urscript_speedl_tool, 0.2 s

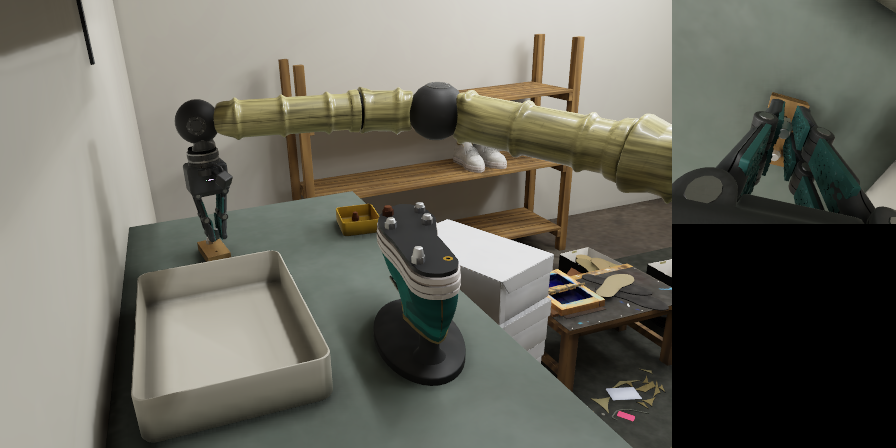R -288 444 1118, 0 100 1, -90 0 -43, 12. Base. Camera 517, -2 37 93, 100 7 0

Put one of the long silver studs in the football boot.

speedl(in_tool([0.118, -0.037, -0.090, 0.00, 0.00, -0.22]), a=5)
rq_move(234)
set_base([0.000, 0.000, 0.00])
